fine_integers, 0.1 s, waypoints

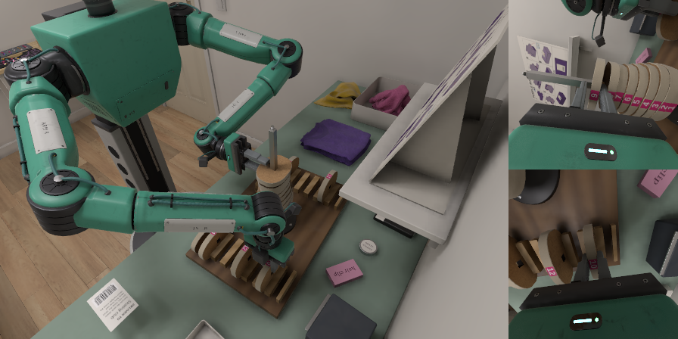R 712 -183 93, 0 0 -100, 100 0 0, 15. L 592 -12 241, 100 -1 0, 0 0 -100, 25. Base. Camera 931 -480 776, -46 57 -69, 82 57 -7
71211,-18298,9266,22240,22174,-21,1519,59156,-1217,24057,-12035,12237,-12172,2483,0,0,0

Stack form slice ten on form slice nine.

71215,-18320,9254,22109,22168,44,815,59159,-1196,24055,-12101,12238,-12120,2088,12,-44,-1
